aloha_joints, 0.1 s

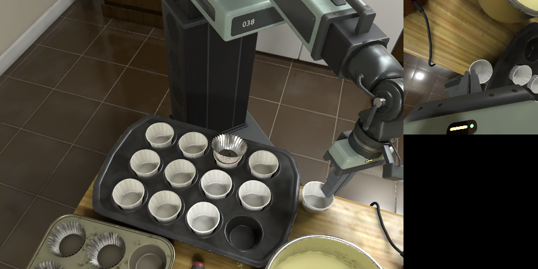R joints 8 48 -11 -90 -3, 607 -122 45, -2 -18 -98, -8 -98 18, 3. Torso joints 707. Camera 846 -535 729, -56 27 -78, 44 90 0
[0.133, 0.048, -0.184, -1.568, -0.047, 0.03, 0.707]

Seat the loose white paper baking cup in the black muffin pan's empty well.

[0.133, 0.048, -0.184, -1.568, -0.047, 0.00, 0.720]
